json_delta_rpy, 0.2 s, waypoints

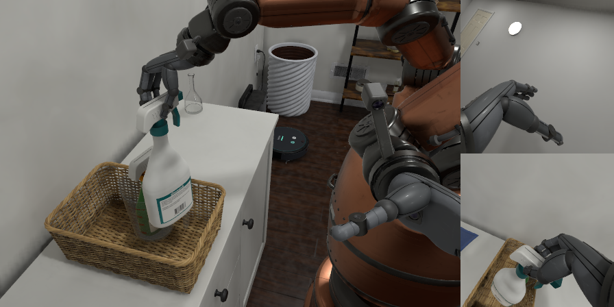R 526 272 408, 11 31 -94, 97 -25 3, 18, tips 13 22 105, 19 54 105, 3 52 106, -11 50 103. L 165 570 513, 49 87 5, 86 -47 -20, 81, tips 13 10 103, 18 -89 104, 3 -89 105, -11 -90 102. Camera 230 767 735, 25 -76 -60, -95 -30 -1

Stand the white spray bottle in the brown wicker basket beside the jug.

{"right": {"position": {"x": -0.6, "y": -0.9, "z": 2.6}, "grip": 0.04, "thumb": {"thumb_x": 0.8, "thumb_y": 32.3, "thumb_z": -14.1}, "index": {"index_x": -1.6, "index_y": -17.1, "index_z": -6.5}, "middle": {"middle_x": 0.9, "middle_y": -10.4, "middle_z": -5.1}, "ring": {"ring_x": 1.2, "ring_y": -5.9, "ring_z": -2.3}}, "left": {"position": {"x": -0.5, "y": -0.6, "z": 0.3}}}
